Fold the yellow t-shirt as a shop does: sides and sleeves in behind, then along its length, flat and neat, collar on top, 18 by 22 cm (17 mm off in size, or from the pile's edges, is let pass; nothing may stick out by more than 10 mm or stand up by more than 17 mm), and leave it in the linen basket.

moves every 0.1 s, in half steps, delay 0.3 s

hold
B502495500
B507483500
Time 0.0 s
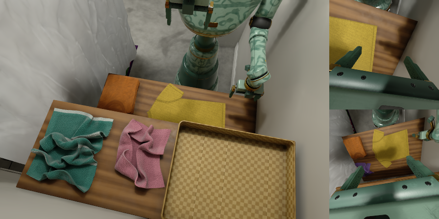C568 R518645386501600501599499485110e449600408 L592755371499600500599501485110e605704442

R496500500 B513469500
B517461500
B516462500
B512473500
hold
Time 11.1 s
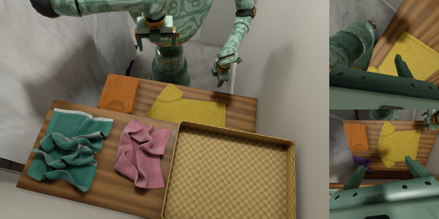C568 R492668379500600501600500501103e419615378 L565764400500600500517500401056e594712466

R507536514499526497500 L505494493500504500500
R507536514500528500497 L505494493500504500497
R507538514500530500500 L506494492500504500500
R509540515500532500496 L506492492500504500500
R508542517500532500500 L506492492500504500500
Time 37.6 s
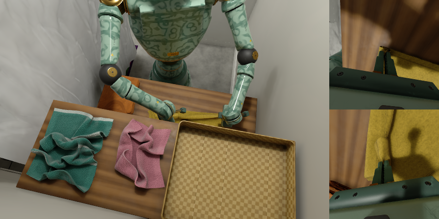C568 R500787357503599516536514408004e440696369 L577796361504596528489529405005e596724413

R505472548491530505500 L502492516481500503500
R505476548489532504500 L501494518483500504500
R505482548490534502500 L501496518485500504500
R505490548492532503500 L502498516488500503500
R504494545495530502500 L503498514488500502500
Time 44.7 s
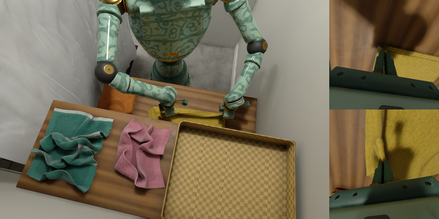C568 R500785358500600500530500405004e440692368 L577795361499600500489500401005e607726426

R497528486500490500500 L499510497
R498526488500492500500 L501510498
R499526493500494500500 L501508498
R500524496 L500508500
R499522497498498499500 L498508499
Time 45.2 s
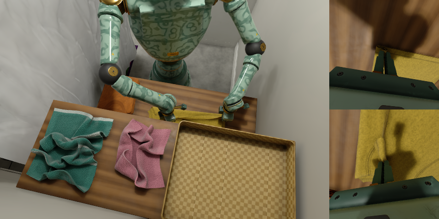C568 R500793353500600500541500409004e443697369 L577798359499600500489500401005e605727425

R499520497 L500506500
R499514497 L500504500
hold
hold
L499500502
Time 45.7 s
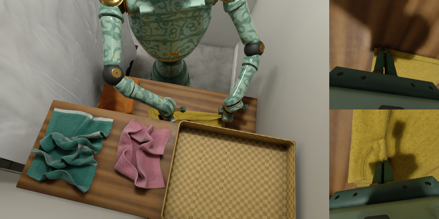C568 R500799352500600499543499410003e444701370 L577799359499600500489500401005e604728425

hold
R501500498500498500512 L501500498500500500510
R503500493 L501500494
R507500490500500500513 L498500490500500500517
R507500490 L498500488
R505500489500500500511 L498500488500500500510
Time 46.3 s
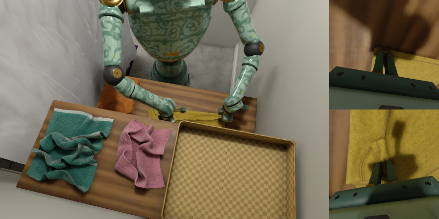C568 R500799351501600499544499410016e445701370 L577800359499600500489500401015e604728424

R506500487 L498500488
R506500487500500500512 L498500488500500500510
R507500488 L498500488
R506500487 L498500488
R506500485 L497500486
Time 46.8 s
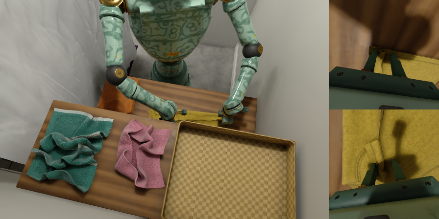C568 R502799348501600500544500410050e447702371 L577800355499600500489500401044e602728422

R506500485 L498500484
R508500486 L498500484
R508498486 L498498484
R507498483499500502500 L498498484
R507500483 L498500484
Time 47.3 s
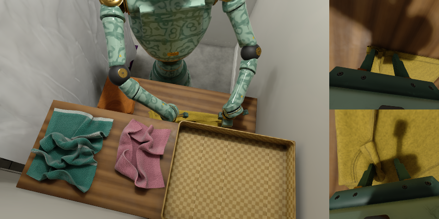C568 R503800344501600500544500410050e450703372 L576800352499600500489500401044e599727418

R508500486 L498500484
R505500489 L498498488
L499498493
hold
hold
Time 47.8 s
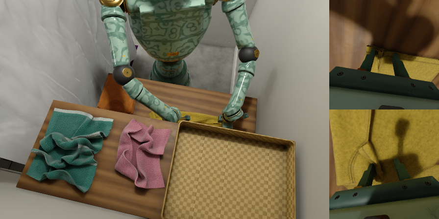C568 R505800341500600500544500410050e454704373 L576800348499600500489500401044e596726415

hold
R498498504 L500500504
R497498507 L500500509
R495500511 L503500514
R494500515 L502500516
R491500516 L501500518
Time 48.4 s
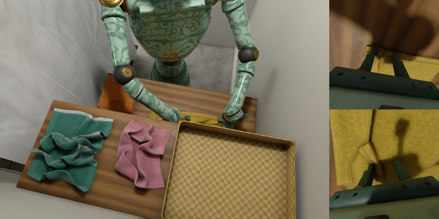C568 R505799341500600500544500410050e454704372 L576800348499600500489500401044e596726415

R491500516 L501500518
R494500515 L501498518
R494500515 L502498516
R494500513 L502500516
R493498510 L502500512
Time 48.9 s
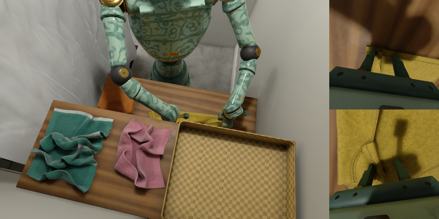C568 R503800345500600500544500410050e451703371 L576800352500600500489500401044e599727419

L499500506
R499498502 L499498502
R500494500 L499494502
R499488502 L500488500
R499484502 L500484500
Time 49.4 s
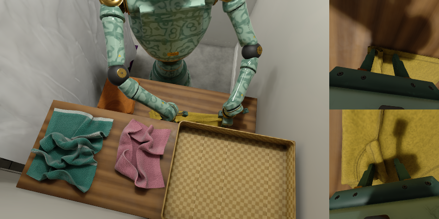C568 R502799346500600500544500410050e449702371 L577800355499600500489500401044e601728421

R500486500 L500486500
R500492500 L500490500
hold
hold
hold
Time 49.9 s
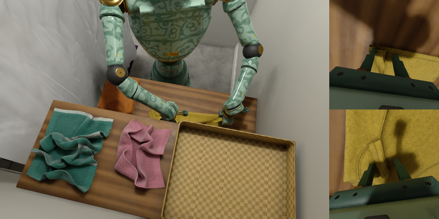C568 R502797347500600500544500410050e448700370 L576797354499600500489500401044e602727421

hold
R500502500 L500502500
R501506498 L500506500
R503508499 L499506497
R503506497 L500506496
R503504493 L500502491
R505502489 L497500488
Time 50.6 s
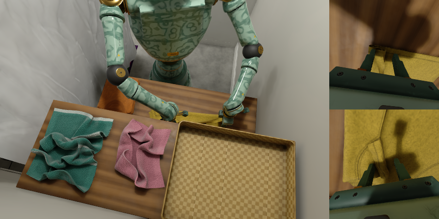C568 R502798346500600500544500410050e449701371 L576798354499600500489500401044e601727421

R508500486 L496498485
R509498484 L498500484
R506498485 L498498484
R506498487 L498498484
R504498491
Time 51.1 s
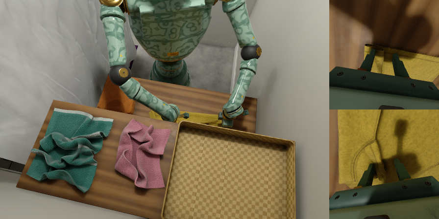C568 R504798343500600500544500410050e452702371 L576799351499600500489500401044e599727418

hold
hold
hold
hold
R502500494 L498500495
R505500489 L498498488
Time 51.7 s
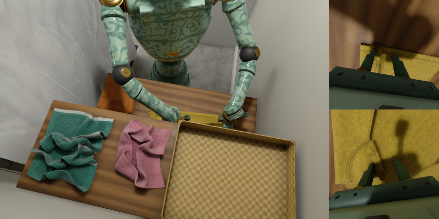C568 R505798341500600500544500410050e453703372 L576798349499600500489500401044e597726416

R507498488 L497498486
R507498488 L497498486
R507498488 L499498487
R506500487 L499498487
R506498487 L497498486
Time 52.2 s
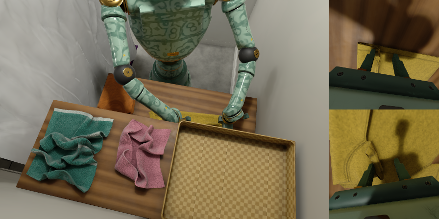C568 R506798339500600500544500410050e456703373 L576798346499600500489500401044e595726414

R506498485 L497498486
R506498485 L497498486
R507498488 L498498488
hold
R501500498 L499498497
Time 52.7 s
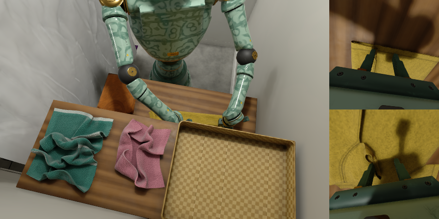C568 R508798335500600500544500410050e460705374 L575798342499600500489500401044e592724410

hold
L500498500
hold
hold
hold
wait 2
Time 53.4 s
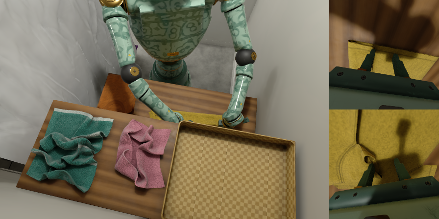C568 R508798334500600500544500410050e462705375 L575798341499600500489500401044e591724409

R503498497494500498500 L499498497
R508496492489500495500 L500498496
R510496491487500494500 L498496495
R510496491486500492500 L498496495
R512494492486500492500 L498496495
R512494492488500493500 L499496493
R512494492487500494500 L501490494
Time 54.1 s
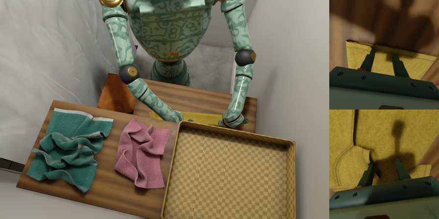C568 R510798332504600491544491410050e459704373 L575798340499600500489500401044e590723408

R514494493487500494500 L501482492
R511488494488500493500 L500474491
R509482495492500494500 L498470490
R505470493493500497500 L498466488
R502462494494500498500 L498466488
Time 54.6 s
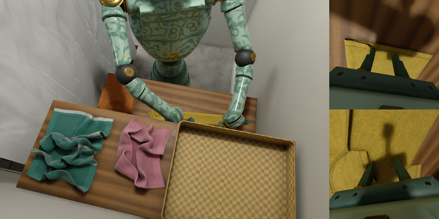C568 R513796330509598480542478412050e456703372 L575794338499600500489500401044e590722407

R502456496 L498466488
R501454498 L498468490
R498460499 L500472491
R499472502 L500478491
R499484502 L500488496
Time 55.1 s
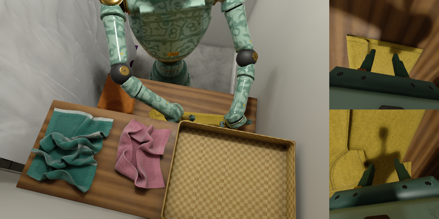C568 R514786329511596476542474413050e452696369 L574786335499600500489500401044e591719405

hold
hold
L499498502
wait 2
B500499501
B499492506
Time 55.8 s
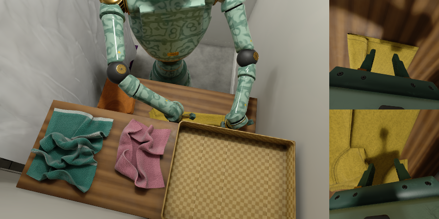C568 R514782329511597477542474413050e451693368 L574783334499600500489500401044e591718404

B497482515
B496475521
B497477519
B499488510
hold
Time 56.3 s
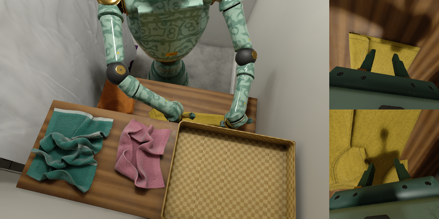C568 R513783330512597477545474415050e448693367 L573783336499600500492500400044e587718407

hold
hold
hold
hold
hold
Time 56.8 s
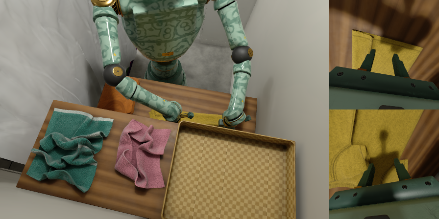C568 R513783330512597477547474415050e447693365 L573783338499600500494500400044e585718409

hold
hold
hold
hold
R500498500 L500498500
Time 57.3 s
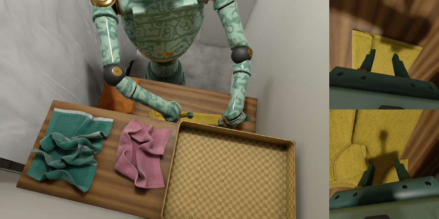C568 R512782330512597477547474415050e447693365 L572783338499600500494500400044e585718408

Re495500496 Le506508501
Re493502491 Le511516500
R499498502e491506490 L499498502e514522502
Re490506487 Le515522500
Re490508487 L500496500e518526499
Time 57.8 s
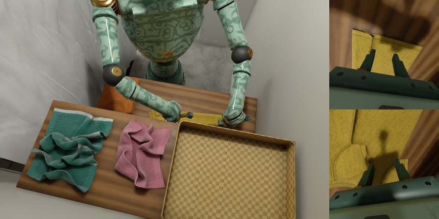C568 R512783330512597477547474415050e446693365 L572783338500600500494500400044e586719409

Re489510484 Le519532497
Re487510484 Le519534495
R500498500e487512484 Le522534494
Re489512484 Le520534494
R500498500e489512484 Le520532494
